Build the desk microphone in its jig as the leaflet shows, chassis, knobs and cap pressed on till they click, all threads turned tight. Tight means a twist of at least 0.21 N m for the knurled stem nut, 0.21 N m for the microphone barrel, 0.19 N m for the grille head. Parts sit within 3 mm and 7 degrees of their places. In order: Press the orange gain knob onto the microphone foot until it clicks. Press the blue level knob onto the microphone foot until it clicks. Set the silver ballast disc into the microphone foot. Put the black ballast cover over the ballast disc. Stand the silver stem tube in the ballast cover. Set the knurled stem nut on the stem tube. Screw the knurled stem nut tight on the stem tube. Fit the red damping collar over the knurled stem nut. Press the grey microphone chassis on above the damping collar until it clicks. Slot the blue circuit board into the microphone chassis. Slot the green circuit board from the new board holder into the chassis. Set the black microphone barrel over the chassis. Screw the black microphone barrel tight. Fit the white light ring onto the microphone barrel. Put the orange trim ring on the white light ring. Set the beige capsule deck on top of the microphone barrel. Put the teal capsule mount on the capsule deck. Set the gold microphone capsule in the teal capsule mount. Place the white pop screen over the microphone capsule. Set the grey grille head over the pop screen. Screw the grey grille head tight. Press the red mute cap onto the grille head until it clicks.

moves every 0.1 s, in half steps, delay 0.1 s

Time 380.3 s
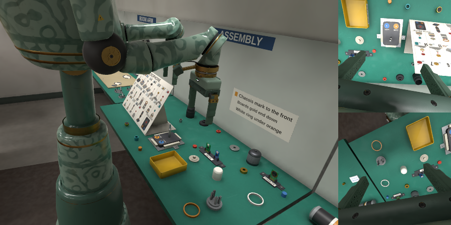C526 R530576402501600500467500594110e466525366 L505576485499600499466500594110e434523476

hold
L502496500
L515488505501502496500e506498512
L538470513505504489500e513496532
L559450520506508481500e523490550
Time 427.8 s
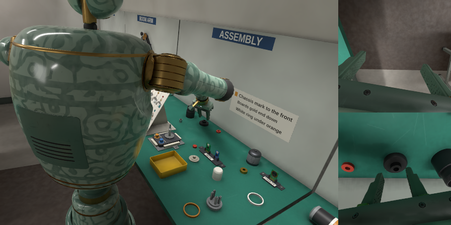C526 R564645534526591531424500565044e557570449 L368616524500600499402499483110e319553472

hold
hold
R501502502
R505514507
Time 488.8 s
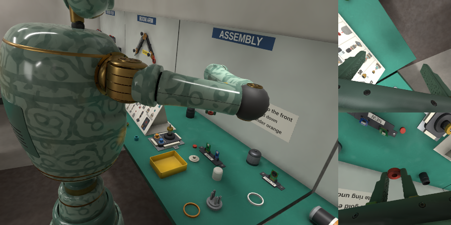C526 R556603462514591539406500534025e551550368 L421616553499600499406499534110e352553534

hold
hold
hold
hold
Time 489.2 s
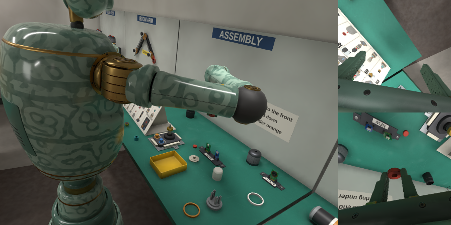C526 R556603461514591539406500535025e550550367 L422616554499600499406499535110e353553535

hold
R484508508
R467518517
R445530529498500499500
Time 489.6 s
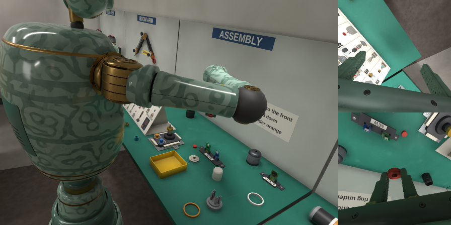C526 R551606464514591539406500535025e551551369 L422616554499600499406499535110e353553535

R428538535
R417542539
R413542541
R410544542
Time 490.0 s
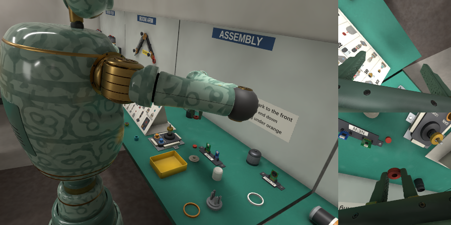C526 R535614472515591538406500535025e551557383 L422616554499600499406499535110e353553535

R410544542
R417544539
R425538536
R442528526
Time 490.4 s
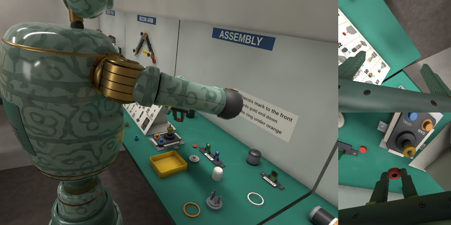C526 R516625482515591538406500535025e546564399 L422616554499600499406499535110e353553535

R461518518
R480508507
R494502501
hold
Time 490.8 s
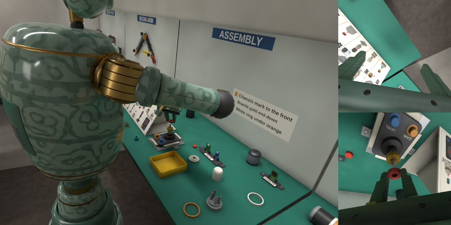C526 R512627484514591539406500535025e544566403 L422616554499600499406499535110e353553535

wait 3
R498500499
R497504500
R497508500
R498510499
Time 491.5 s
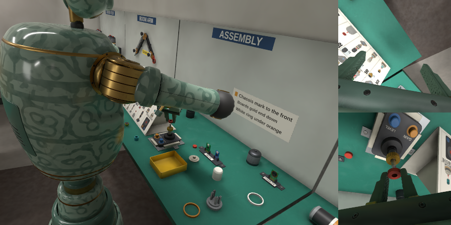C526 R512628484514591538406500535025e544567404 L422616554499600499406499535110e353553535

R501510498
R500510500
R500510500
R498508499
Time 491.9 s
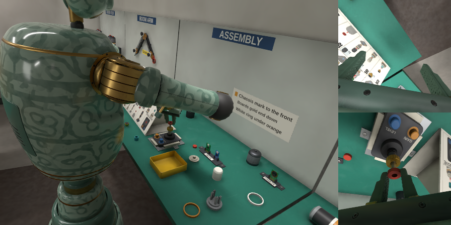C526 R512630484514591538406500535025e544569403 L422616554499600499406499535110e353553535

R498508499
R500510500
R500510500
R498508499
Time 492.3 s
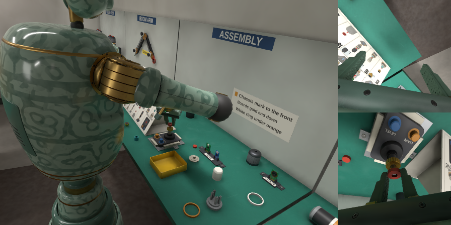C526 R512632484514591538406500535025e543570403 L422616554499600499406499535110e353553535

R500508497
R501510498
R500510500
R500508500
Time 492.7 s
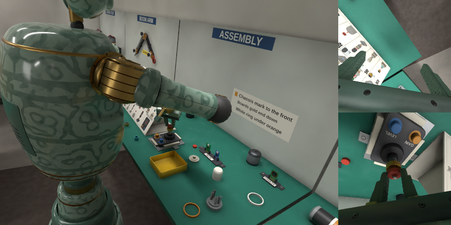C526 R512634484514591538406500535025e543571403 L422616554499600499406499535110e353553535

R500506500
hold
hold
R498500499500500500520
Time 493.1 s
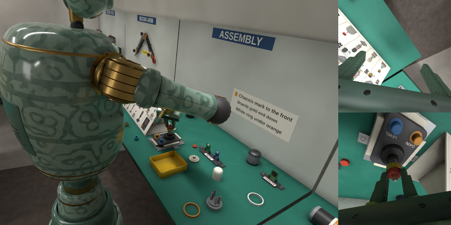C526 R512635484515591539406500535025e543572403 L422616554499600499406499535110e353553535

hold
hold
hold
R500496500
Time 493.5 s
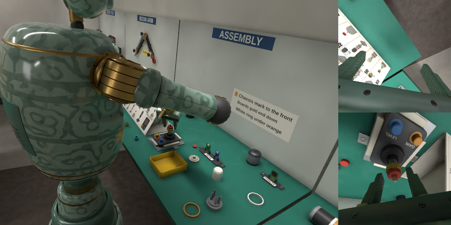C526 R512636484515591538406500535045e543572403 L422616554499600499406499535110e353553535

R500476500e506480502
R500452497500502500500e510466503
R506438489500506500500e515460497
R512438474499512502530
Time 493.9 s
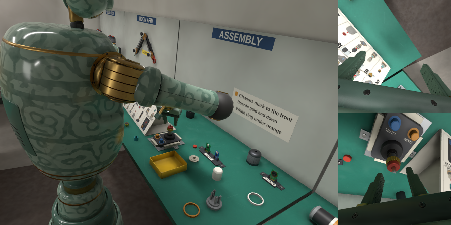C526 R513625482516591538407500538045e545566403 L422616554499600499406499535110e353553535

R527468442494530505500
R540502412490550507500
R546520394488558506500
R548524388488560509500
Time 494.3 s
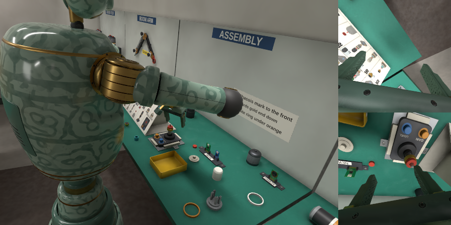C526 R521625463522594525427499568075e549562392 L422616554499600499406499535110e353553535

R548524385490562510500
R548522385491562511500
R547518387491562511500
R545516386491562511500
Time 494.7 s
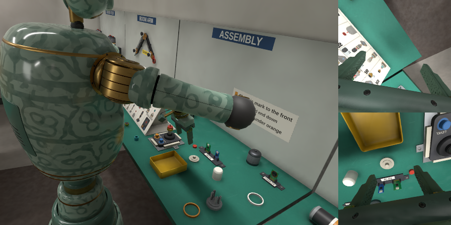C526 R529629442522597512460498592075e550560372 L422616554499600499406499535110e353553535

R545516386493562512500
R544518387496560515500
R544516390499560514500
R542514389500562513500
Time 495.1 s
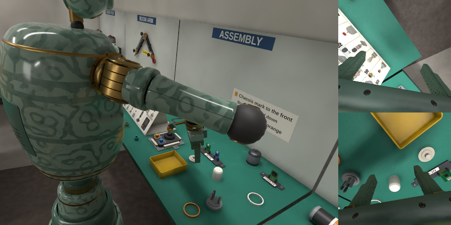C526 R540633414513599500511498599075e545556349 L422616554499600499406499535110e353553535

R543514392500560513500
R542514396501558511500
R539514404504556511500
R533512414504550511500
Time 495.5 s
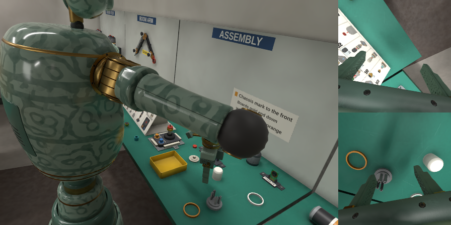C526 R548636392503600500553499585075e534550330 L422616554499600499406499535110e353553535

R527508435502536507500
R519504456502524504500
R509502479500512503500
hold
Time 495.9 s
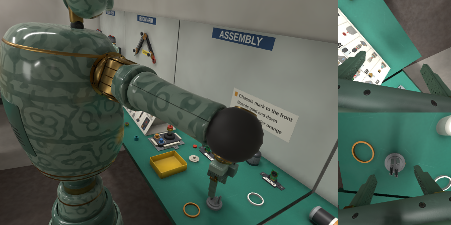C526 R552637383500600501565500576075e529546324 L422616554499600499406499535110e353553535

hold
hold
R500516503
R501536506501498498500
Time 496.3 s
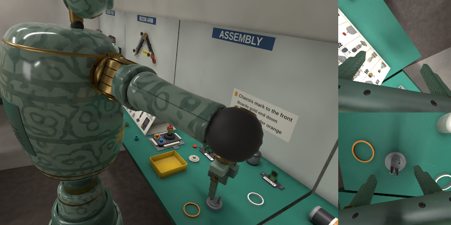C526 R552640384500600501565500576075e530547325 L422616554499600499406499535110e353553535

R500548503
R499550502
R498548499
R500542500
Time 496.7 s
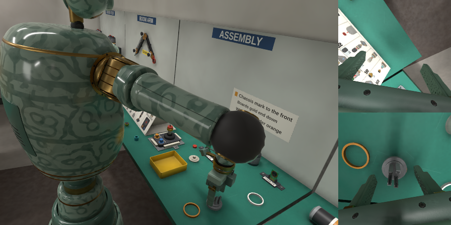C526 R552650384500600501565499576075e533551329 L422616554499600499406499535110e353553535

R500534500
R500528500
R498516499
R500504500500500500468
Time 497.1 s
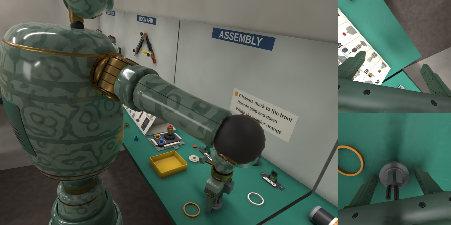C526 R552656384500600501565499576074e535553332 L422616554499600499406499535110e353553535

hold
R500498500
hold
R500494500
R499478502
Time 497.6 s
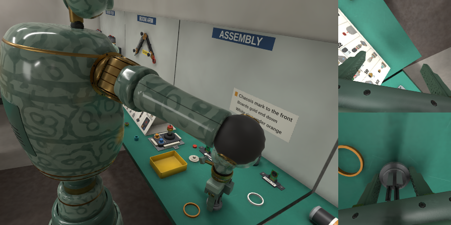C526 R552655384500600501565499576055e535553332 L422616554499600499406499535110e353553535

R496458505500498500500
R493450515500482500500
R485448529500462500500
R479442547500444500500
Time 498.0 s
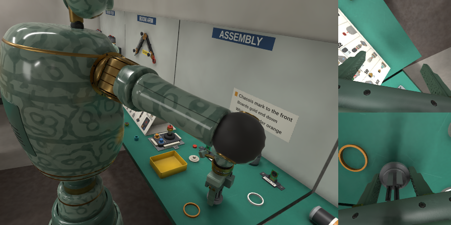C526 R550645388501600501553499585055e533550329 L422616554499600499406499535110e353553535

R475434559500430500500
R473432565500426500500
R471436564498424499500e524498531
R470446565500424500500
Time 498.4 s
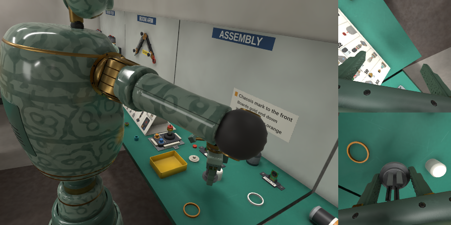C526 R545633400501600501508499600055e537550334 L422616554499600499406499535110e353553535

R470452568499426502500
R467464576499428502500
R464474586500426500500
R462484592500426500500
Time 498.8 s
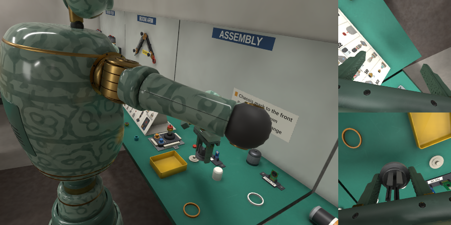C526 R538623419501600500446500584055e545552348 L422616554499600499406499535110e353553535

R459494592500426500500
R459498592502424501500
R459500592502424501500
R459500592500426500500
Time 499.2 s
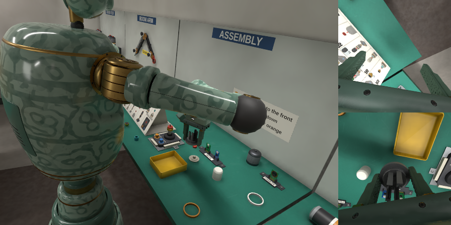C526 R530622437500600500412500547055e550556371 L422616554499600499406499535110e353553535

R459500592501426498500
R459504592503424500500
R461508591502424501500
R462510589502426501500
